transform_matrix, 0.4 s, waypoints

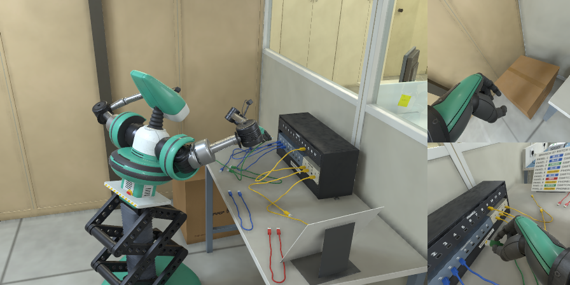R 618 -252 967, 74 -11 -66, -21 -98 -7, 1, tips 14 36 124, 17 58 126, 6 45 63, -10 43 56, -22 41 51. L 489 345 961, 14 -17 -98, -76 -65 0, 14, tips 15 -27 124, 15 -68 126, 6 -43 74, -10 -40 66, -21 -39 59. Base. Camera -875 -1395 1776, 64 65 -41, 72 -70 0
right matrix: 0.638 -0.210 0.741 0.618 -0.190 -0.975 -0.113 -0.252 0.746 -0.068 -0.662 0.967; gripper: 0.001; thumb: 0.014 0.036 0.124; index: 0.017 0.058 0.126; middle: 0.006 0.045 0.063; ring: -0.010 0.043 0.056; little: -0.022 0.041 0.051
left matrix: 0.631 -0.763 0.141 0.489 -0.744 -0.647 -0.169 0.345 0.220 0.002 -0.975 0.961; gripper: 0.014; thumb: 0.015 -0.027 0.124; index: 0.015 -0.068 0.126; middle: 0.006 -0.043 0.074; ring: -0.010 -0.040 0.066; little: -0.021 -0.039 0.059
base: 0.000 0.000 0.000

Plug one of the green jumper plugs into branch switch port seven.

right matrix: 0.666 -0.478 0.573 0.662 -0.374 -0.878 -0.298 -0.308 0.646 -0.016 -0.764 0.902; gripper: 0.000; thumb: 0.020 0.061 0.114; index: 0.020 0.032 0.115; little: -0.021 0.041 0.052
left matrix: 0.631 -0.763 0.141 0.490 -0.744 -0.647 -0.170 0.345 0.220 0.003 -0.975 0.962; thumb: 0.015 -0.026 0.124
